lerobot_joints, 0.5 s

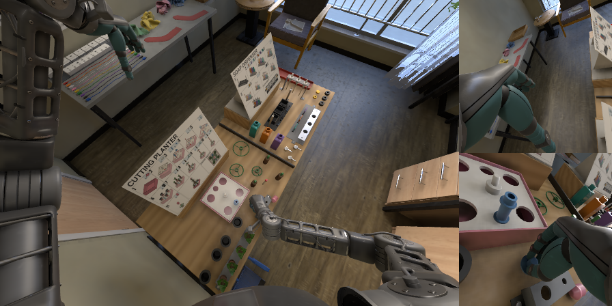R joints -1 46 -67 114 -23 -61 84, 275 -149 40, 0 0 -100, 100 3 0, 8, tips 15 33 124, 24 56 126, 6 56 125, -10 40 64. L joints 79 27 -43 77 50 -94 22, 678 186 600, 0 0 -100, -98 18 0, 96, tips 15 12 123, 21 -106 124, 4 -106 125, -13 -107 122. Torso joints 553. Base. Head -10 66. Camera 219 -10 894, 40 -7 -91, -17 -99 0
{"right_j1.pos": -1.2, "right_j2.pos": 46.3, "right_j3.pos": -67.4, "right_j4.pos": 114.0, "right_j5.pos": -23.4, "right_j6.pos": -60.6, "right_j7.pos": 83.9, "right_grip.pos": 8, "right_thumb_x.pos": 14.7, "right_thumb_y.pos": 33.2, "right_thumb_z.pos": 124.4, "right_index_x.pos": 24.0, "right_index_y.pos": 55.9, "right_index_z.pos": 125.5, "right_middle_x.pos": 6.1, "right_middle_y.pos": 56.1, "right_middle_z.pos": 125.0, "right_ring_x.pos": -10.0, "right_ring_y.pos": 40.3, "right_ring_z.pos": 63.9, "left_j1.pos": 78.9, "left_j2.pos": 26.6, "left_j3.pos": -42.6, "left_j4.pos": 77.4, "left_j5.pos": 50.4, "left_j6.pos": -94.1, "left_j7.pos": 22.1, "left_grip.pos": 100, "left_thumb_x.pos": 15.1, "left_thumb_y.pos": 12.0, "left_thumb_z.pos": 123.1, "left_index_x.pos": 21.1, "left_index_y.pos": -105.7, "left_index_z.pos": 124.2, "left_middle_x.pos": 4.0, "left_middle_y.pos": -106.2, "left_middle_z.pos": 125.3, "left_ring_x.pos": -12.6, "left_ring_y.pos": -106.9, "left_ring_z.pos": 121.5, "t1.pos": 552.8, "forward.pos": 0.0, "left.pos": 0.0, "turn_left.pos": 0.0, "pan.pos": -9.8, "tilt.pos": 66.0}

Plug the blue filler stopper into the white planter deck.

{"right_j1.pos": 7.3, "right_j2.pos": 50.7, "right_j3.pos": -67.8, "right_j4.pos": 123.9, "right_j5.pos": -10.3, "right_j6.pos": -61.0, "right_j7.pos": 68.8, "right_grip.pos": 0, "right_thumb_x.pos": 16.5, "right_thumb_y.pos": 48.1, "right_thumb_z.pos": 119.4, "right_index_x.pos": 21.8, "right_index_y.pos": 48.1, "right_index_z.pos": 122.5, "right_middle_x.pos": 6.1, "right_middle_y.pos": 50.3, "right_middle_z.pos": 122.1, "right_ring_x.pos": -9.9, "right_ring_y.pos": 40.8, "right_ring_z.pos": 58.1, "left_j1.pos": 79.0, "left_j2.pos": 26.6, "left_j3.pos": -42.6, "left_j4.pos": 77.3, "left_j5.pos": 50.4, "left_j6.pos": -94.1, "left_j7.pos": 22.1, "left_grip.pos": 100, "left_thumb_x.pos": 15.0, "left_thumb_y.pos": 12.0, "left_thumb_z.pos": 123.1, "left_index_x.pos": 21.1, "left_index_y.pos": -105.7, "left_index_z.pos": 124.2, "left_middle_x.pos": 4.0, "left_middle_y.pos": -106.2, "left_middle_z.pos": 125.3, "left_ring_x.pos": -12.6, "left_ring_y.pos": -106.9, "left_ring_z.pos": 121.5, "t1.pos": 552.4, "forward.pos": -0.1, "left.pos": 0.0, "turn_left.pos": 0.0, "pan.pos": -9.6, "tilt.pos": 65.9}
